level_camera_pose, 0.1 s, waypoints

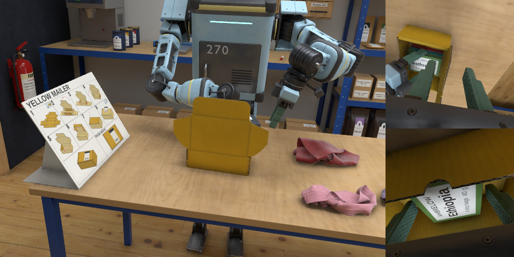R 120 522 1085, -11 87 -49, 97 0 -23, 99. L 264 362 971, -30 95 10, -24 2 -97, 40. Base. Camera 571, 1 38 93, 100 -3 0
R530631521489587451597500477099 L566591493470595510476502403040 B500500500

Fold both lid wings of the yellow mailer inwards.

R530624523489587451597500477099 L566590493 B499500500
